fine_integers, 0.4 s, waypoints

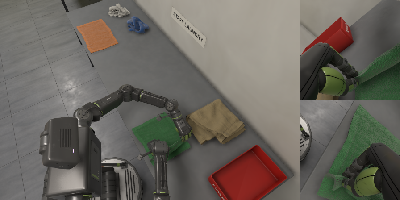R 389 42 64, 9 -28 -96, -28 91 -30, 0, tips 14 36 125, 21 50 126, 5 50 124, -12 47 122, -27 49 109. L 574 107 67, 12 -31 -94, -34 88 -33, 0, tips 16 -37 125, 22 -52 126, 8 -50 127, -13 -47 121, -28 -49 109. Base. Camera 360 -273 1166, 4 53 -85, 99 -14 -4
38914,4224,6444,-4466,30235,-4566,0,1423,3584,12505,2058,5036,12563,513,4990,12445,-1209,4728,12194,-2747,4874,10915,57383,10651,6667,-5605,29842,-5072,0,1600,-3666,12510,2224,-5175,12610,827,-4976,12659,-1294,-4700,12117,-2785,-4891,10876,0,0,0

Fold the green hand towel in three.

38136,6561,4581,-4418,29924,-5627,0,1932,7141,10822,1872,3139,11687,518,4271,12048,-1207,4710,12187,-2708,4900,10905,56608,12942,4777,-5454,29594,-6138,0,1886,-7258,10755,1847,-2944,11629,462,-3791,11998,-1291,-4683,12108,-2770,-4879,10870,7,3,1
